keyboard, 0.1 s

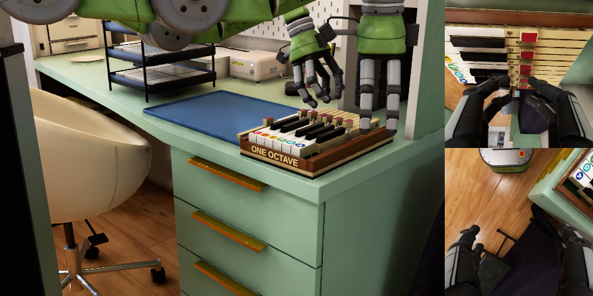R 231 231 765, 0 100 0, 19 0 98, 126, tips 18 -74 147, 18 74 147, -18 74 147, -18 -74 147. L 221 294 1094, 31 89 -33, 73 0 69, 28, tips 18 22 146, 18 -22 147, -18 -19 146, -18 19 146. Base. Camera 407, -1 35 94, 100 3 0

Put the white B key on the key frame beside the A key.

L> a19 w14
